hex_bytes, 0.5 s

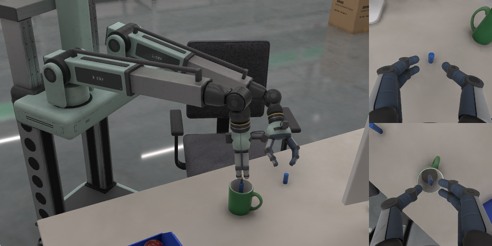R 192 819 1111, 11 99 -7, -12 -5 -99, 32, tips 0 -25 146, 12 24 147, -12 24 147. L 368 910 1289, 11 64 -76, -99 0 -14, 45, tips 0 32 146, 12 -30 146, -12 -30 146. Camera 975, 1 50 86, 100 -1 0

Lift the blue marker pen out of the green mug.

7B47E5A0E800800800DA08008417F98007C47F98007C47F97FF8007FF800800800A47800800800800800800800800800
